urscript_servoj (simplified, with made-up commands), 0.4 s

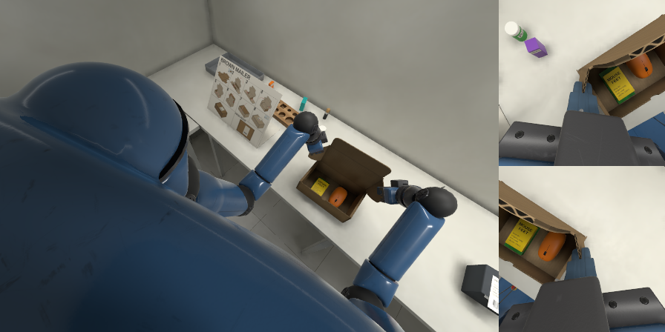R joints -3 15 105 13 -93 -37, 600 -137 191, 43 25 -87, 67 -74 12, 2. L joints -4 16 105 13 -93 -37, 601 131 190, 42 -25 -87, -67 -73 -12, 2. Torso joints 732. Base. Camera 81 44 841, 37 33 -87, 66 -75 0
right: servoj([-0.0519, 0.2657, 1.8351, 0.2319, -1.6253, -0.6452])
right: rq_move(250)
left: servoj([-0.0662, 0.2743, 1.8247, 0.2261, -1.6281, -0.6415])
left: rq_move(250)
set_torso([0.732])
set_base([0.000, 0.000, 0.0000])

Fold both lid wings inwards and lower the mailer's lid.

right: servoj([-0.1824, 0.1861, 1.9129, -0.0007, -1.5200, -0.1016])
right: rq_move(254)
left: servoj([-0.1918, 0.1942, 1.8988, 0.0037, -1.5166, -0.0973])
left: rq_move(255)
